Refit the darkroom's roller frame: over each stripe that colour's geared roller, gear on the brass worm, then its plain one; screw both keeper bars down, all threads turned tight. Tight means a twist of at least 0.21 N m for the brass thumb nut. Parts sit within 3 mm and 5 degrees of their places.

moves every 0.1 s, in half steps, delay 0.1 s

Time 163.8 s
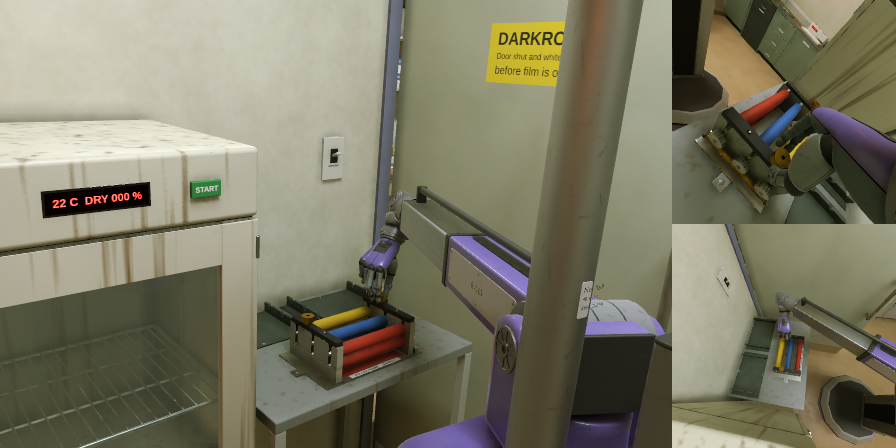C515 R531639582500600499438499422026t515526622i524567623m506567623r491532578l482532570e549588581

R500498497500506500500t501510497i500498499m500497499r500499498l501500499
R502498499500528500500t502523492i499492498m500492496r500499496l501499497
R500498497500556500500t504533486i498485496m499485494r500499496l502499496
R499498496500584500500t504533485i498486496m499486494r500499496l502499496
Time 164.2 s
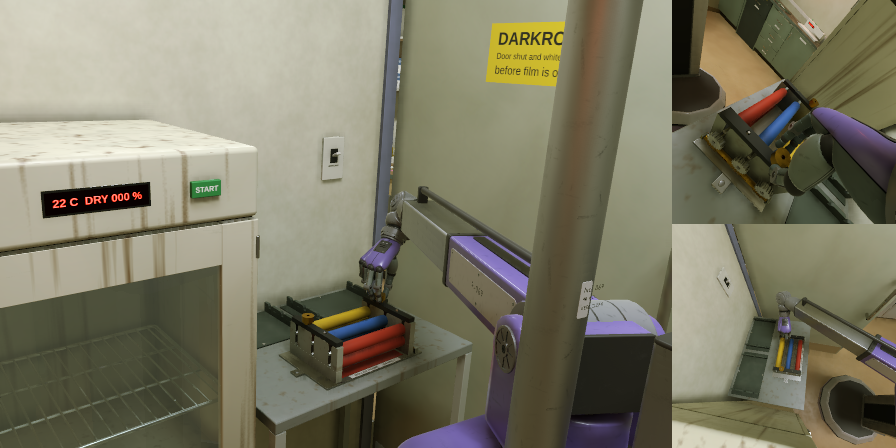C515 R531639582500600499433499426021t515528621i523564622m506565622r491531577l482532569e550588581

R498498497500602500500i498487496m499484493r500499496l502500496
R498498497500610500500r500499496l501499496
R499498498502612499500t504529487i499489497m500486494r500499496l501499496
R497498500502612499500t504526489i499490498m500487495r500499496l501499496
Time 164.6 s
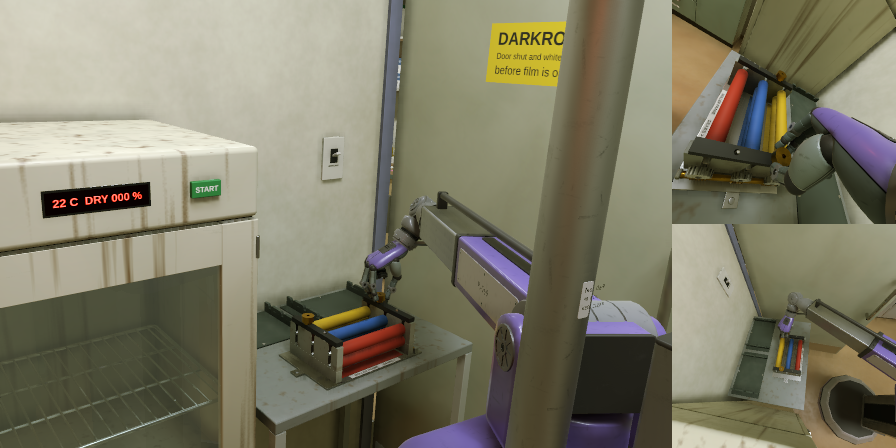C515 R531639582500600498401500490018t515530621i523562622m506564622r492530572l483531563e560588562

R497498500502616499500t503523491i499492498m500489496r500499496
R499498498503616500500t503520492i499493498m499491497r500499496l500500498
R500498500503614500500t502517494i499495499m499493498r500500496
R500498500502614499500t502514495i499497499m499494498r500500496l500501499
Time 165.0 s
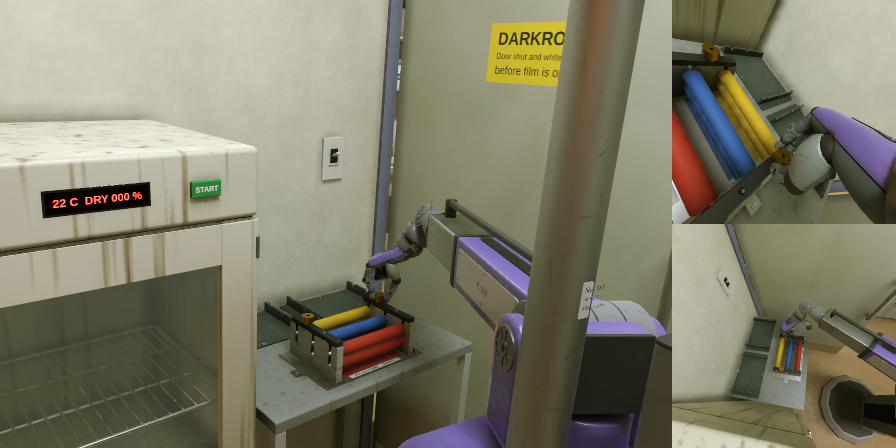C515 R531639582500600498416501554018t515530621i524563622m506565622r492529568l484530559e558587546

R500498500502614499500t502512496l501501499
R500498500502614499500r500500497
R503498500502614499500t502514496i499495499m500492497r500500497
R503498500500612497500t502518493i499492498m500489496
